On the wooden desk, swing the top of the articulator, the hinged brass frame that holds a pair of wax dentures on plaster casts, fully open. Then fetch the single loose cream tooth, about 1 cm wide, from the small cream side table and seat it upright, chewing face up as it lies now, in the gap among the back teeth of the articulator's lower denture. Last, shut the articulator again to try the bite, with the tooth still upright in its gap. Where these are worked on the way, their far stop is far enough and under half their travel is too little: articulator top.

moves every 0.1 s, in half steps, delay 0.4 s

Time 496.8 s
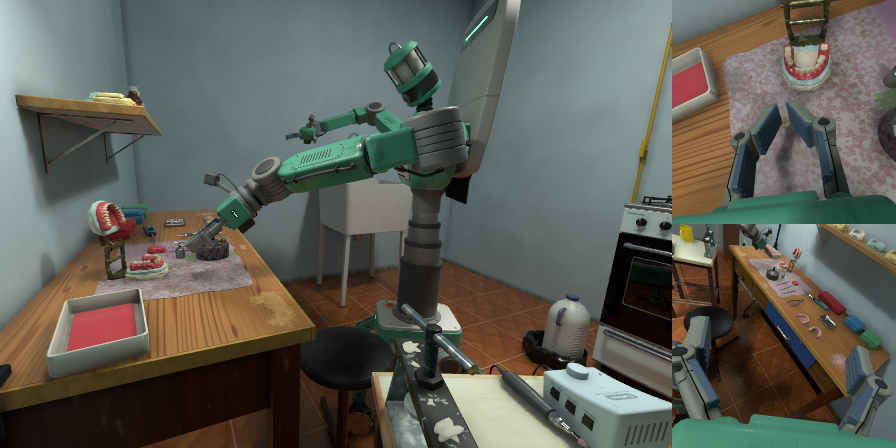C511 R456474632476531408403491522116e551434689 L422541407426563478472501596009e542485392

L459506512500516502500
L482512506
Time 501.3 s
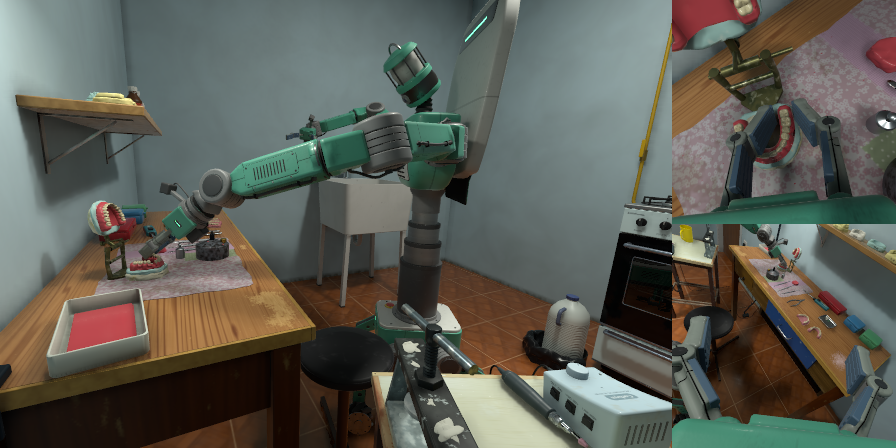C511 R456474632476531408403491522116e551434689 L398548413424564502503500600020e521487405

L501442486500488504540
Re494502499 L498444480500484504540e504492498
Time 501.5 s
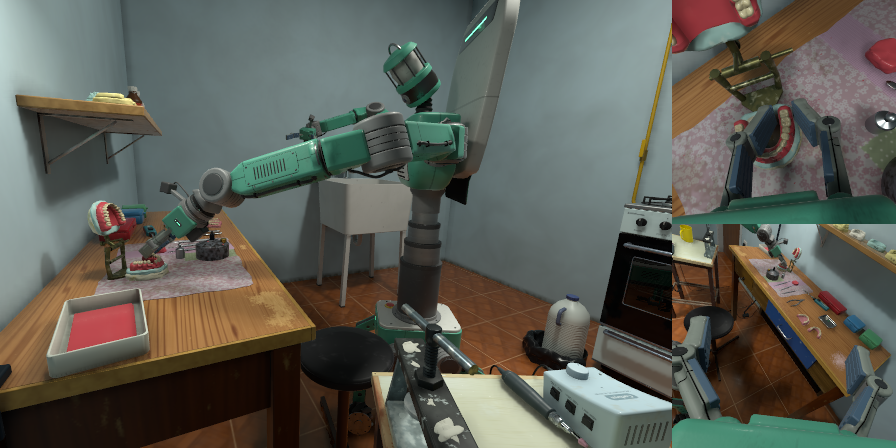C511 R456474632476531408403491522116e551434689 L398547413424564502503500600020e521487404

L498454480498484504536
L501470486498488502500
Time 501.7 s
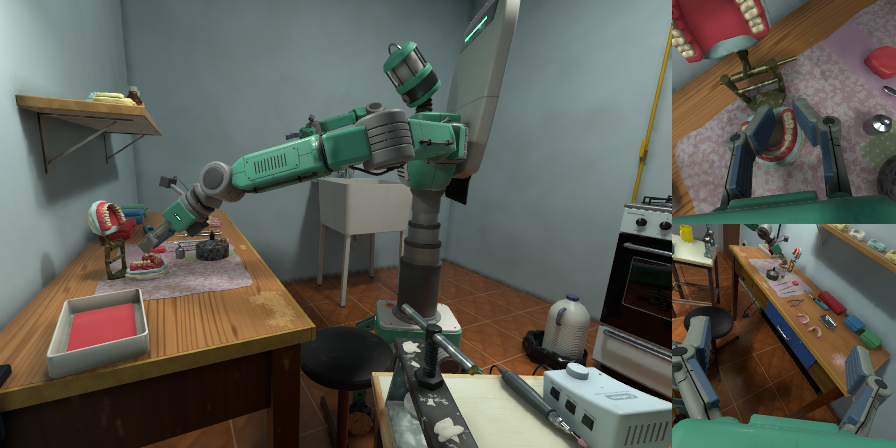C511 R456474632476531408403491522116e551434689 L398543413423564501501500600027e522485404

L501482494500494502500
hold
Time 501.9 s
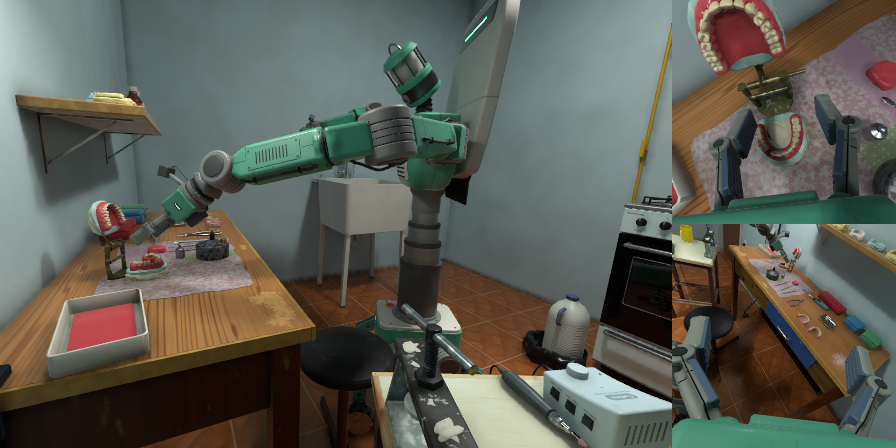C511 R456474632476531408403491522116e551434689 L398537411422563498497500600065e523483403

hold
hold
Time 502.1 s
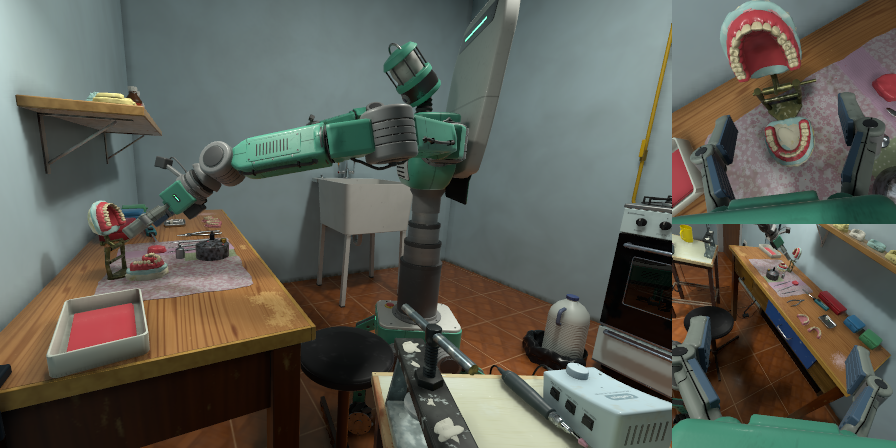C511 R456474632476531408403491522116e551435690 L398533409422562493491500600096e523483402

hold
L488492499
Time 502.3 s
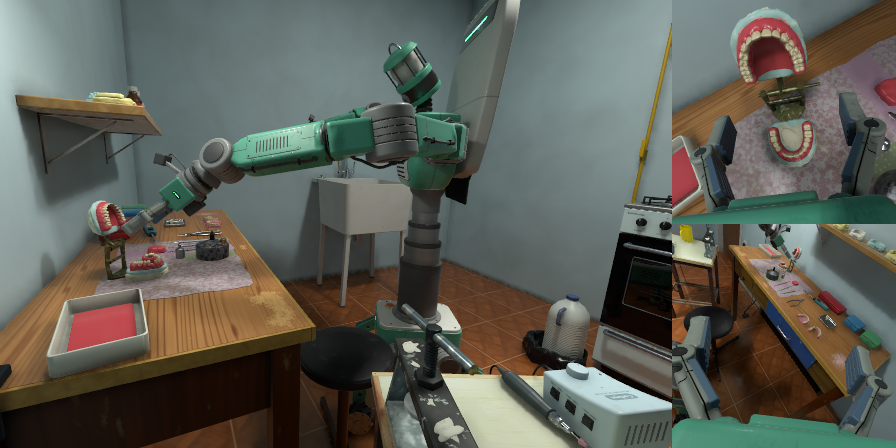C511 R456474632476531408403491522116e551435690 L398532408422562492489500599096e523482402

L474490496
L455486494
L445486493
L445488493
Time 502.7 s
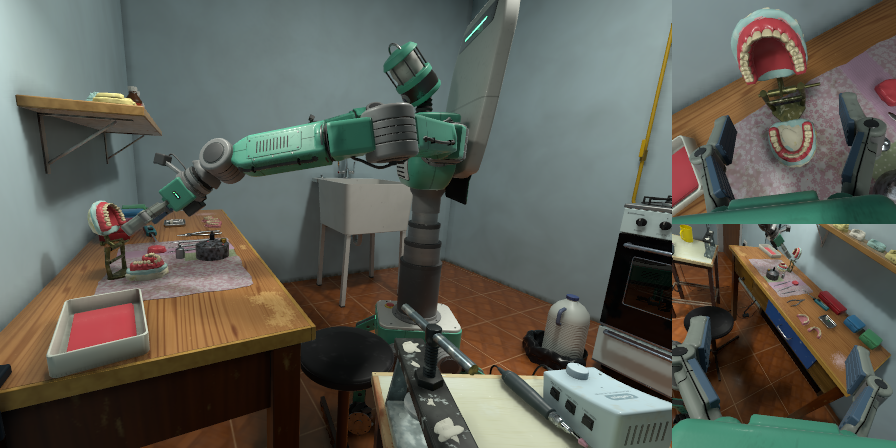C511 R456474632476531408403491522116e551435690 L398532408422562492489500599096e523482402

L453494494
L470496497
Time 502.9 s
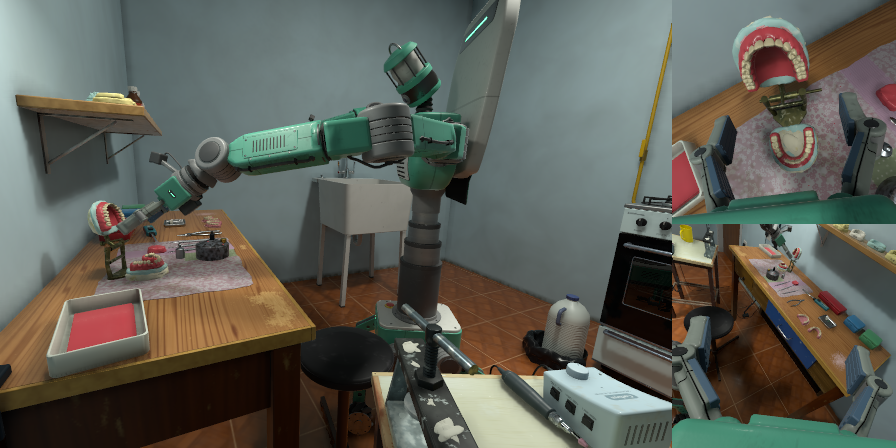C511 R456474632476531408403491522116e551435689 L395532407422562492490500599096e521482404

L484496499
L494496501
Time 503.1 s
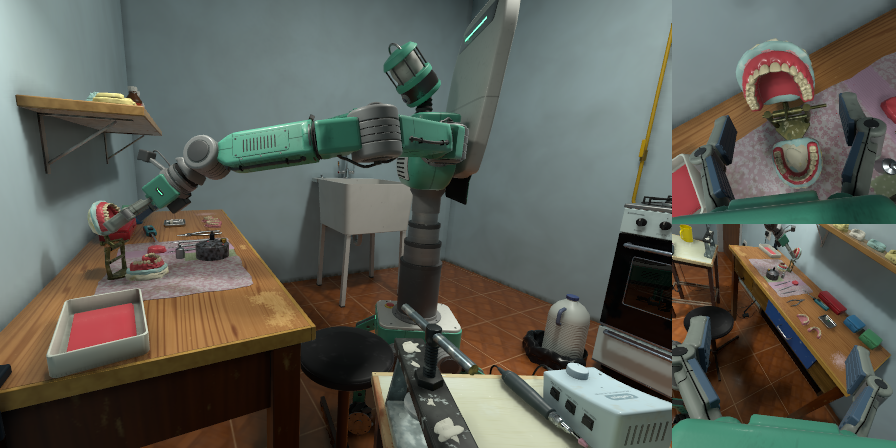C511 R456474632476531408403491522116e551435689 L389531407422562492490500599096e515483409

hold
hold
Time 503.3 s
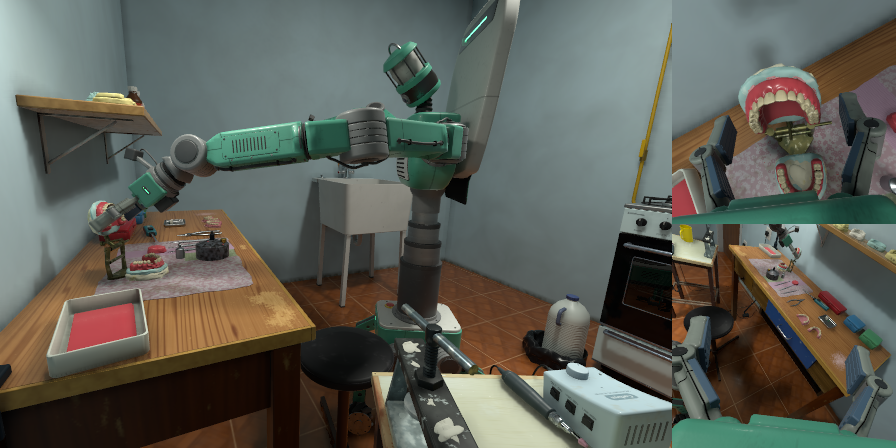C511 R456474632476531408403491522116e551435689 L383530406422562492490500599096e510484414

L504496502500502500475
hold
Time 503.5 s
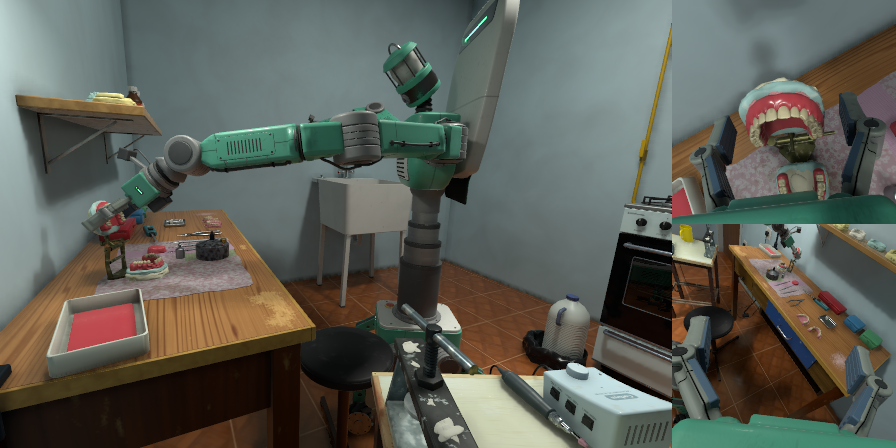C511 R456474632476531408403491522116e551435690 L381530405422562492490500599096e508484417

hold
L502494502
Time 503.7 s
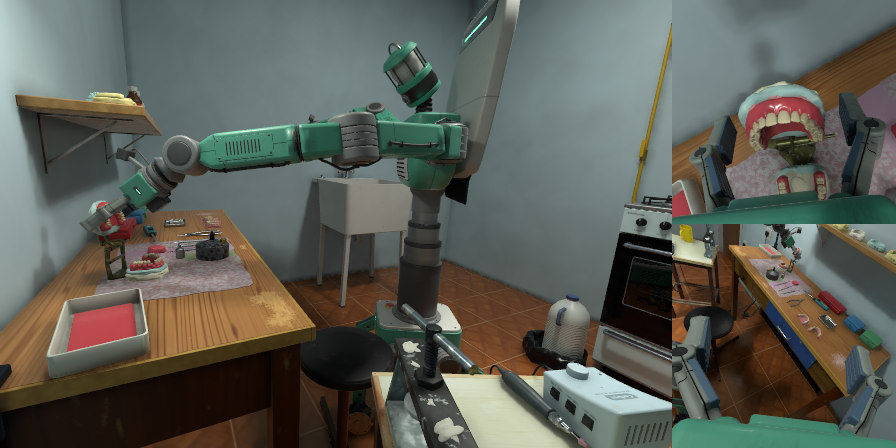C511 R456474632476531408403491522116e551435690 L381530405422562492490500599096e507485417

hold
hold
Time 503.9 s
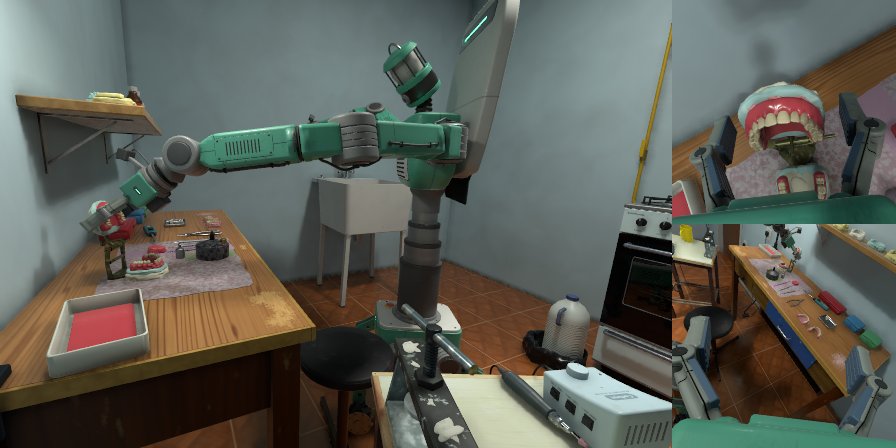C511 R456474632476531408403491522116e551435690 L381530406422562492490500600096e507485417

hold
hold
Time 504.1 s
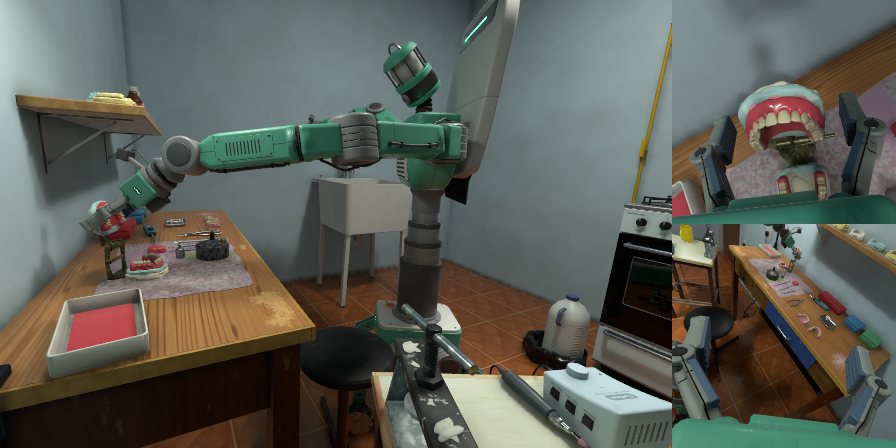C511 R456474632476531408403491522116e551435690 L381531405422562493491500600092e507485417

hold
hold
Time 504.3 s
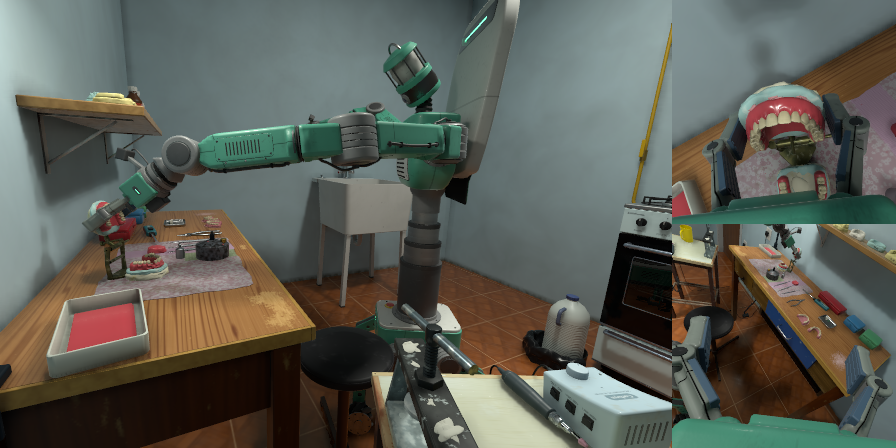C511 R456474632476531408403491522116e551435690 L380530405422562493491500600072e507485417

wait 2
L510492503
L516492505
L529494505
L539496505
L545504506
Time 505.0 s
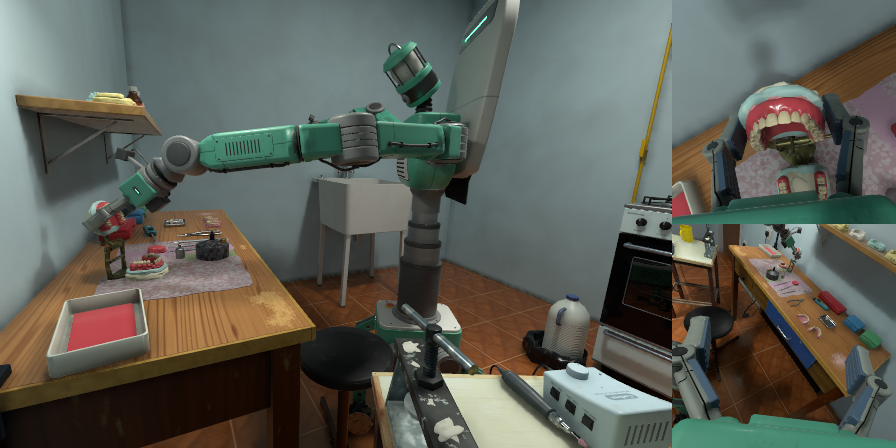C511 R456474632476531408403491522116e551435690 L380530405422562493490500600072e507485417

L545510506
L541516506500500500500
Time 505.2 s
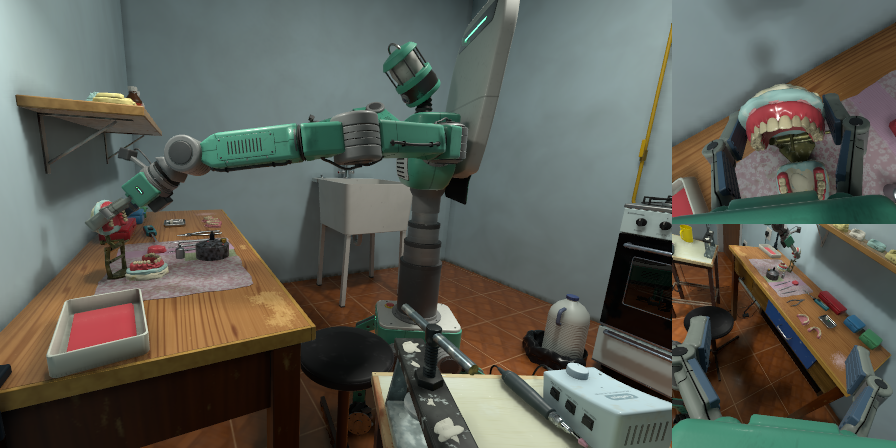C511 R456474632476531408403491522116e551435690 L382530406422562493490500600073e509484416

L537522505
L531528505
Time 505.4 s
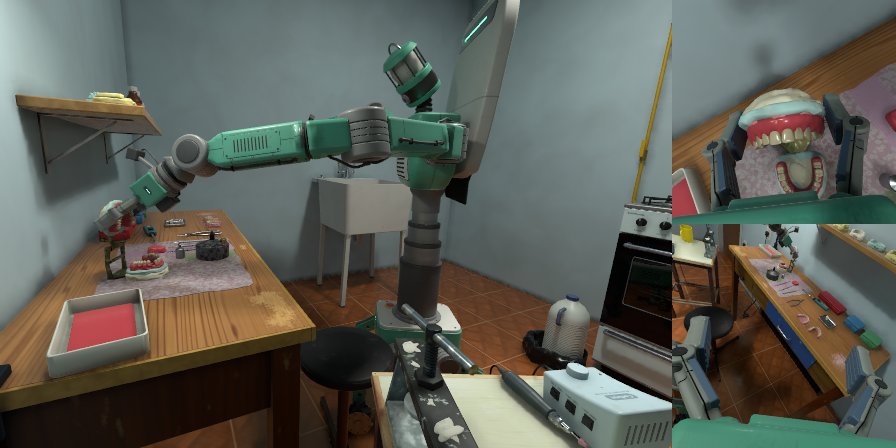C511 R456474632477531408403491522116e551435690 L386530406422562493490500600073e512483412

L526532504
L520534504
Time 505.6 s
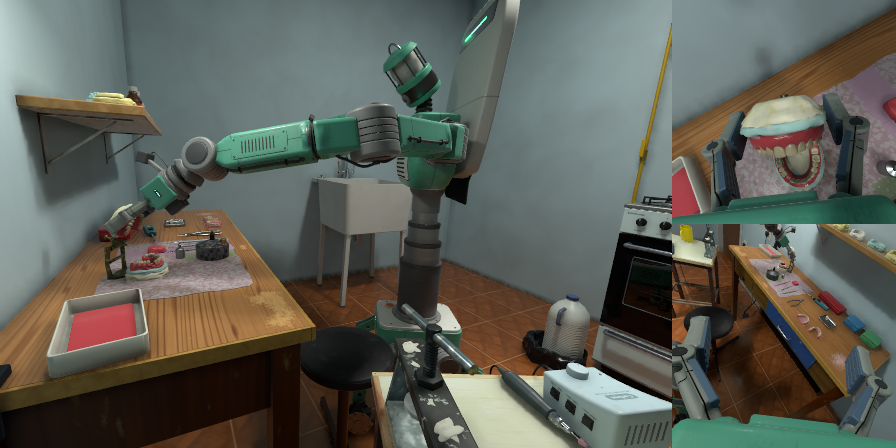C511 R456474632476531408403491522116e551435690 L391532407422562492490500600073e516482408

L514532503
L510524503
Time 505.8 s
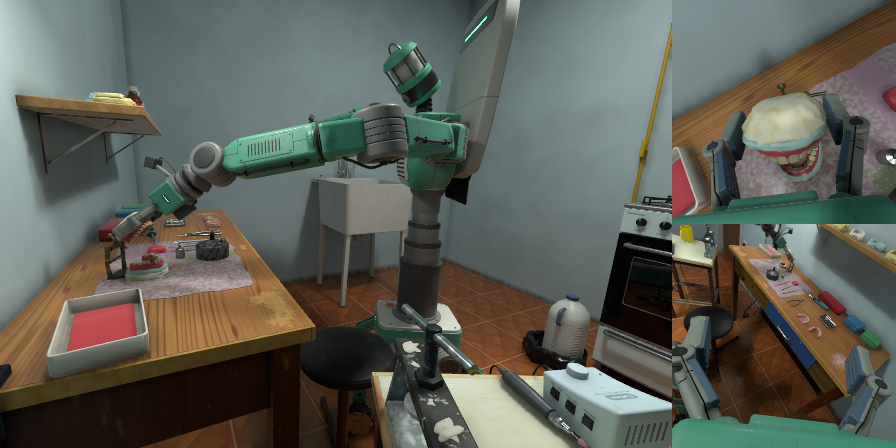C511 R456474632476531408403491522116e551435690 L394535407421561492490500600073e519483405

L506516501
L504508502
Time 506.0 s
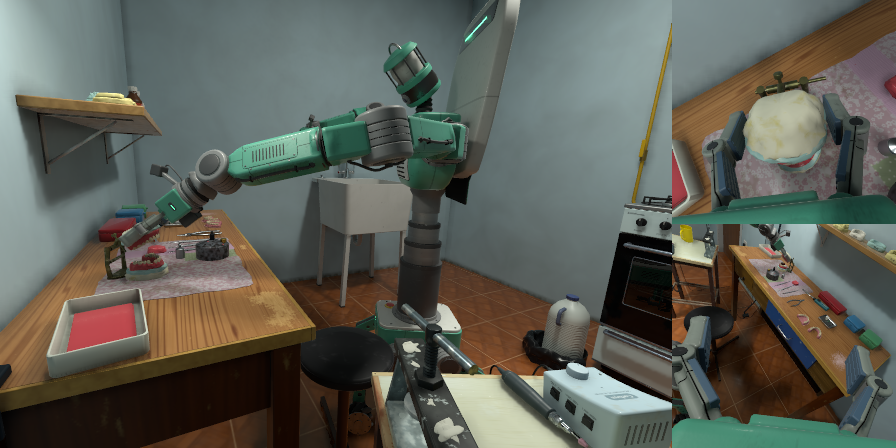C511 R456474632476531408403491522116e551435690 L396539407422562493490500600073e521484404

L504504502500500500529
hold
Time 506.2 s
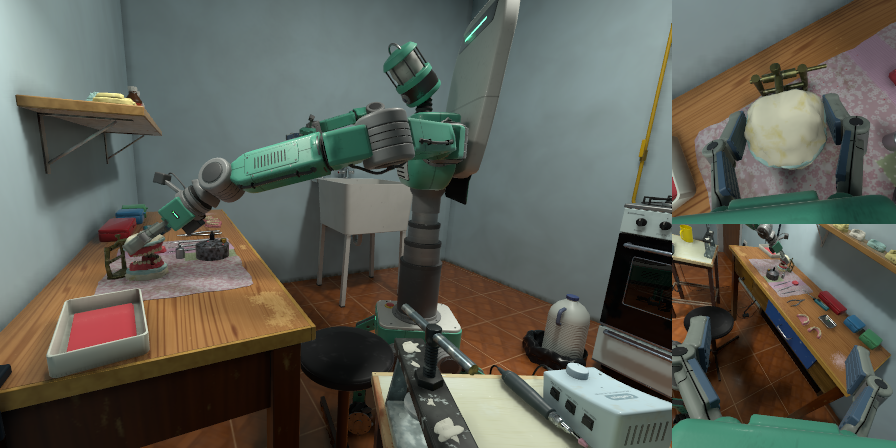C511 R456474632476531408403491522116e551435690 L397543407422562492490500600073e522485404

hold
hold
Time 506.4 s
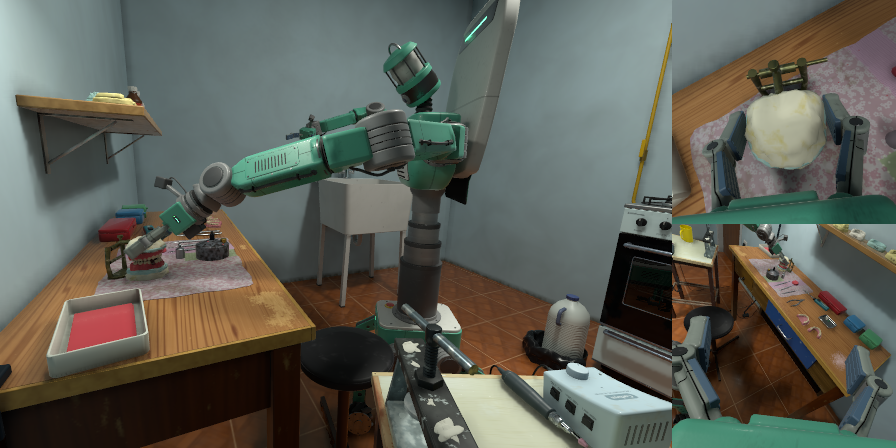C511 R456474632476531408403491522116e551435690 L398544407421561493490500600072e522486404

hold
hold
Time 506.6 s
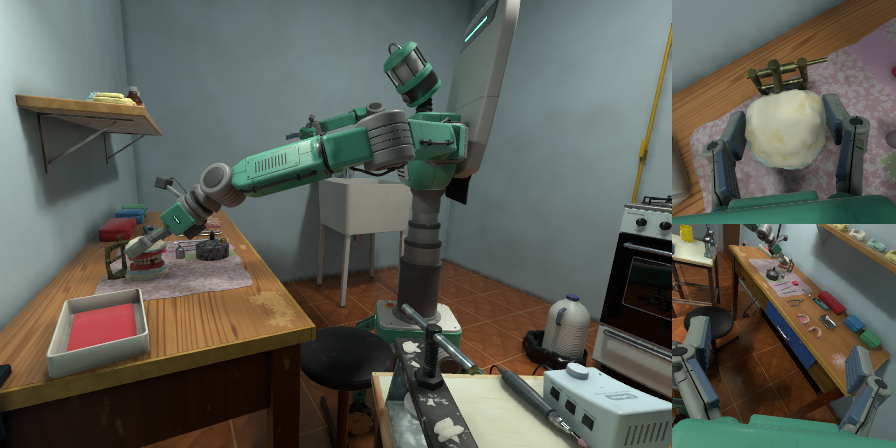C511 R456474632476531408403491522116e551435690 L398544407421561493490500600073e522486404

L502496502
hold
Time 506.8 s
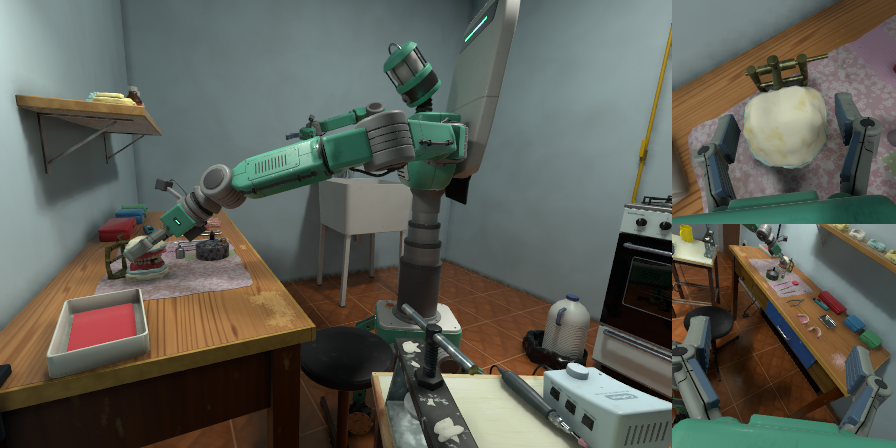C511 R456474632476531408403491522116e551435689 L398545407422562493490500600100e522486404

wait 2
L512486503
L524476504
L543458504
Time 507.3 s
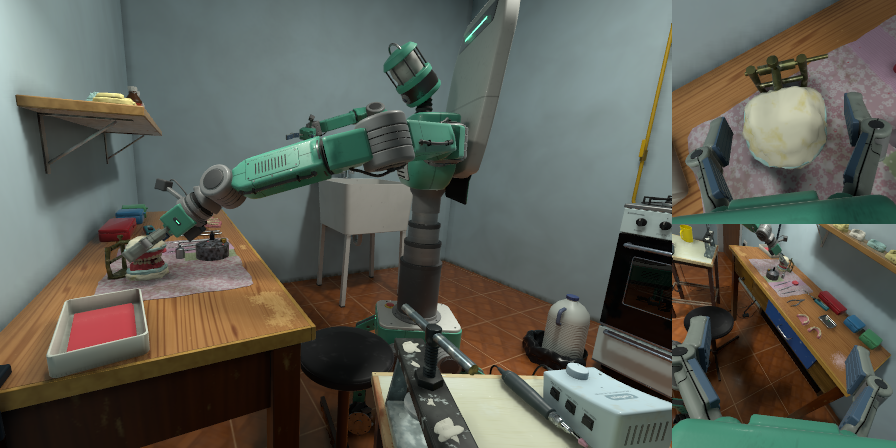C511 R456474632476531408403491522116e551435689 L398545407422562493490500600102e522486404

L559448507500500500507
L573444507
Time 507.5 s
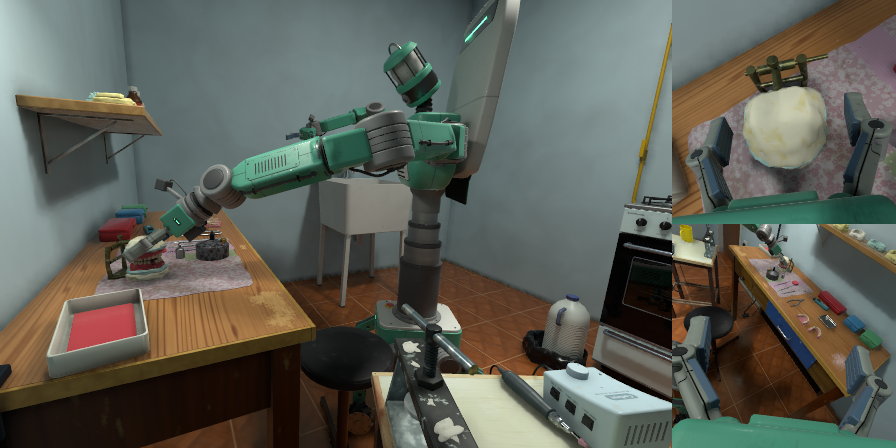C511 R456474632476531408403491522116e551435689 L398545407422562493490500600102e522486404

L579448509500500500512
L579452507
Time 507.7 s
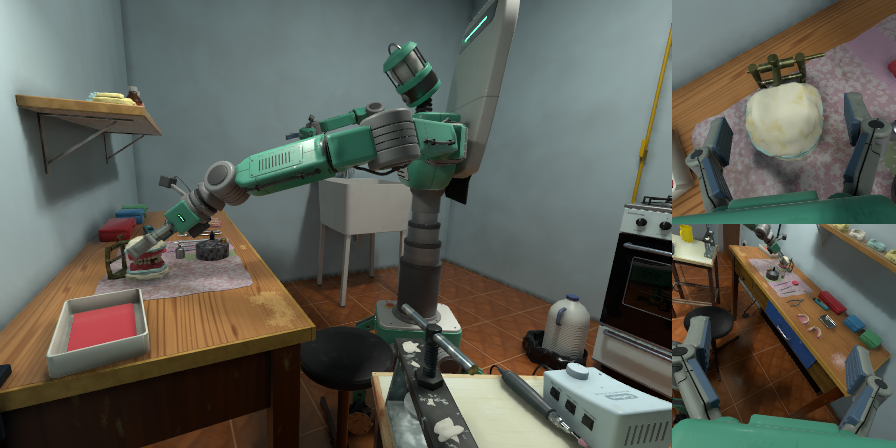C511 R456474632477531408403491522116e551435690 L401543408422562493490500600102e524485402

L575458507500500500515
L559468507
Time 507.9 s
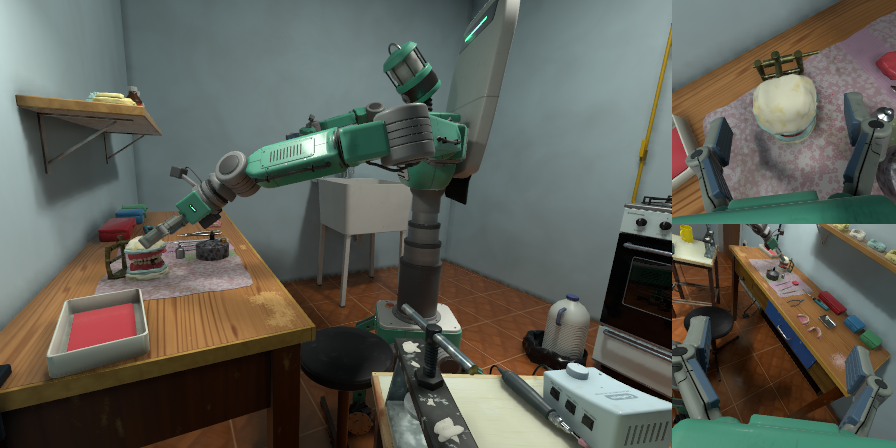C511 R456474632477531408403491522116e551435690 L407537408421561492490500600102e530483398

L539478505
L518488504
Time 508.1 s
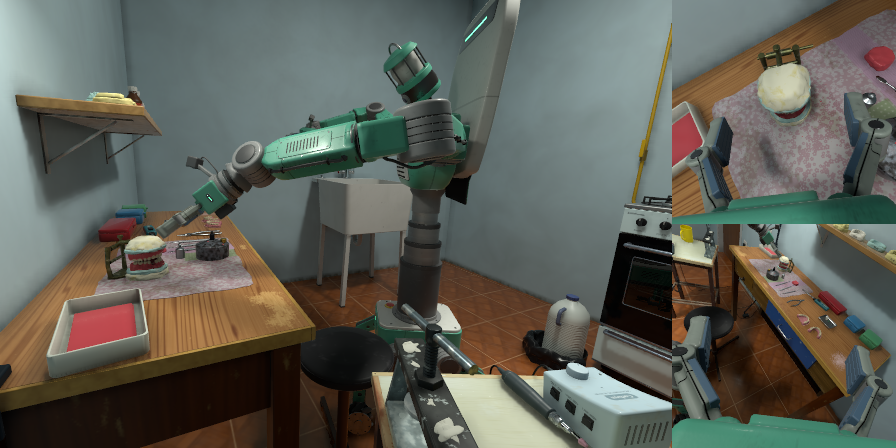C511 R456474632476531408403491522116e551435690 L416532409421561492490500600104e537482394

hold
hold
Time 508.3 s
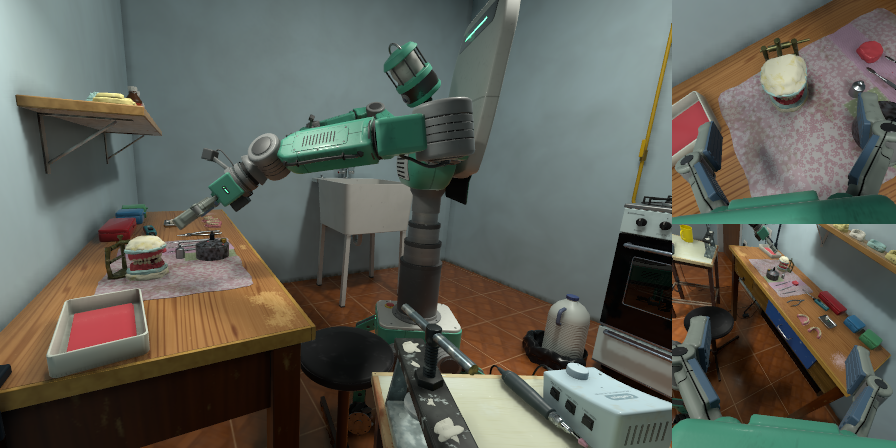C511 R456474632476531408403491522116e551435690 L423528410421561492490500599116e545481391

hold
L502496500
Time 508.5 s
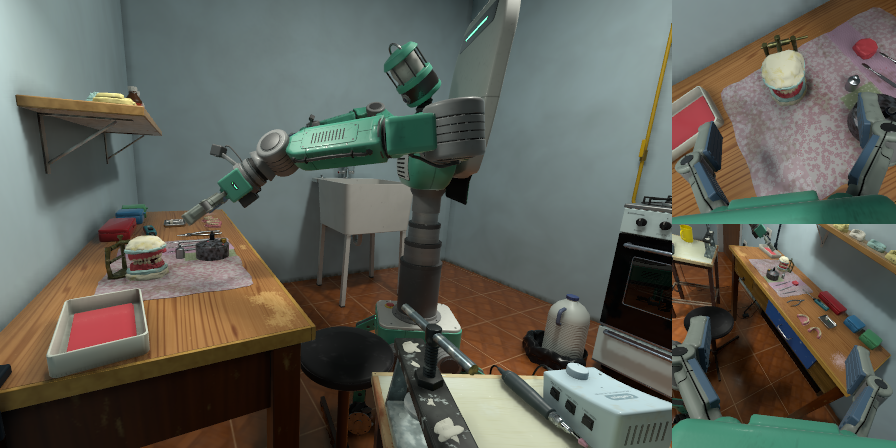C511 R456474632476531408403491522116e551435689 L426526410421561492490500599116e549481389

hold
hold
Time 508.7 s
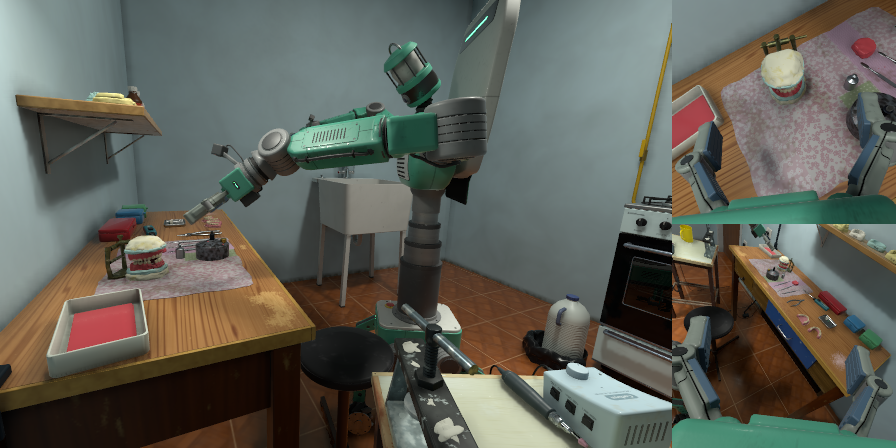C511 R456474632476531408403491522116e551435689 L426526410421561492490500600116e550481389

hold
hold
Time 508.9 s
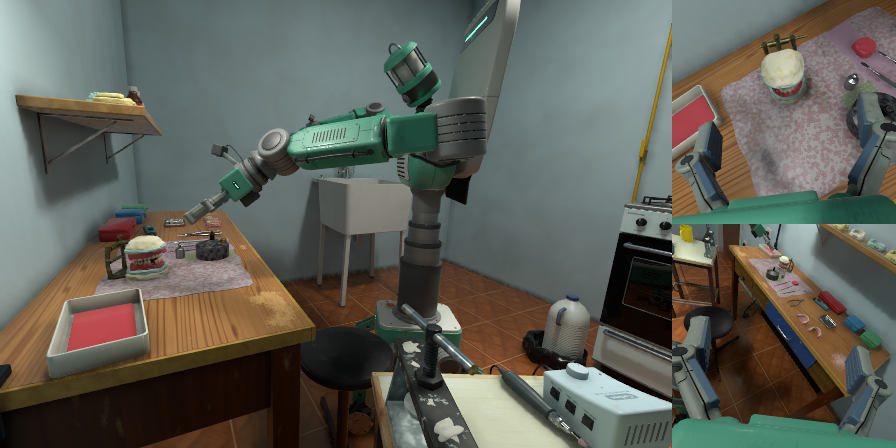C511 R456474632476531408403491522116e551435689 L426526410421561492490500600116e550481389

hold
hold
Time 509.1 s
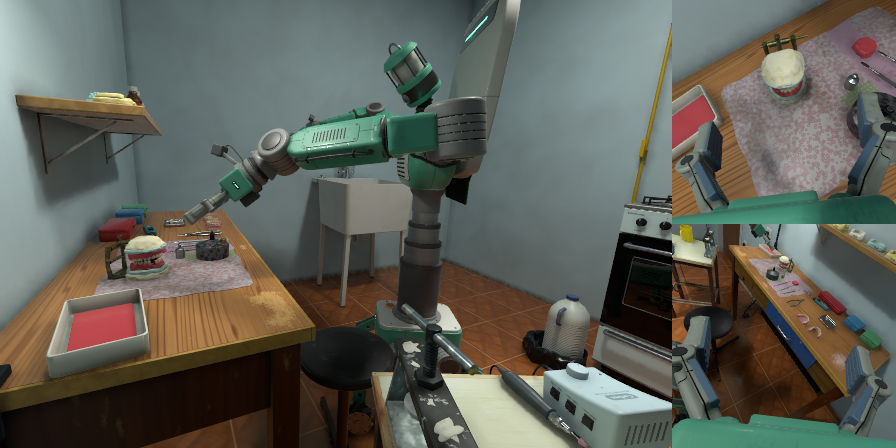C511 R456474632476531408403491522116e551435689 L426526410421561492490500600116e550481389

hold
hold
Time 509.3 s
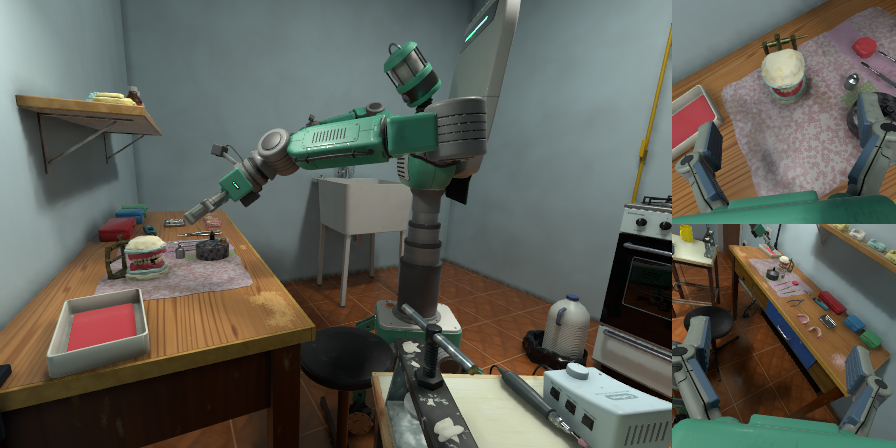C511 R456474632476531408403491522116e551435689 L426526410421561492490500600116e550481389

done
